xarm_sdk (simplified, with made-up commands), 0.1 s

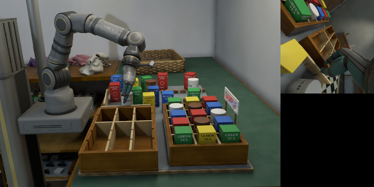R 392 -296 86, -28 -2 -96, -3 -100 3, 4, tips 13 27 104, 13 52 105, 5 37 62. Base. Camera 480 -1247 415, -3 95 -31, 100 2 -4
arm.set_servo_cartesian([392.0, -296.0, 86.3, 178.2, 16.1, -2.5])
arm.set_gripper_position(46)
arm.move_thumb(12.6, 27.1, 104.3)
arm.move_index(12.9, 51.5, 105.4)
arm.move_middle(4.6, 36.6, 62.3)
base.move(0.0, 0.0, 0.0)

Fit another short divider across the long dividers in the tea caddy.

arm.set_servo_cartesian([391.7, -290.2, 82.1, 178.8, 15.8, -2.8])
arm.set_gripper_position(48)
arm.move_thumb(13.1, 26.5, 104.0)
arm.move_index(13.4, 51.3, 104.8)
arm.move_middle(4.5, 36.5, 62.3)
base.move(0.0, 0.2, 0.0)
